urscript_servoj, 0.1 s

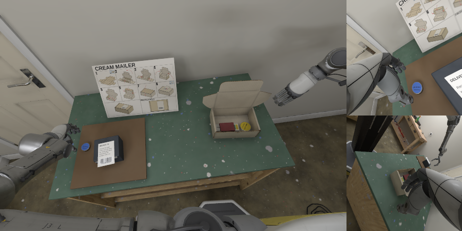R joints 69 70 -72 102 123 -61 -90, 601 -252 166, 25 9 -96, -50 86 -4, 45, tips 14 20 134, 25 81 136, 7 81 135, -11 82 131. L joints 57 103 -103 93 86 -7 26, 489 745 116, 2 0 -100, -97 -22 -2, 79, tips 11 -3 134, 25 -99 136, 6 -98 136, -12 -99 132. Torso joints 796. Base. Camera 133 251 823, 54 3 -84, -4 -100 -6
servoj([1.1998, 1.2162, -1.2564, 1.7870, 2.1442, -1.0640, -1.5734]) # right
rq_move(144) # right
set_thumb([0.014, 0.020, 0.134]) # right
set_index([0.025, 0.081, 0.136]) # right
set_middle([0.007, 0.081, 0.135]) # right
set_ring([-0.011, 0.082, 0.131]) # right
servoj([0.9962, 1.8033, -1.7961, 1.6198, 1.4988, -0.1147, 0.4613]) # left
rq_move(61) # left
set_thumb([0.011, -0.003, 0.134]) # left
set_index([0.025, -0.099, 0.136]) # left
set_middle([0.006, -0.098, 0.136]) # left
set_ring([-0.012, -0.099, 0.132]) # left
set_torso([0.796])
set_base([0.000, 0.000, 0.0000])

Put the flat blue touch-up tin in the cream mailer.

servoj([1.1999, 1.2150, -1.2569, 1.7868, 2.1432, -1.0635, -1.5725]) # right
rq_move(143) # right
set_index([0.025, 0.082, 0.136]) # right
set_middle([0.007, 0.082, 0.135]) # right
set_ring([-0.011, 0.083, 0.131]) # right
servoj([0.7971, 1.7593, -1.6439, 1.5829, 1.3181, -0.0709, 0.6306]) # left
rq_move(80) # left
set_thumb([0.012, -0.007, 0.134]) # left
set_index([0.025, -0.096, 0.136]) # left
set_middle([0.006, -0.093, 0.136]) # left
set_ring([-0.012, -0.095, 0.132]) # left
set_base([0.000, 0.000, 0.0001])
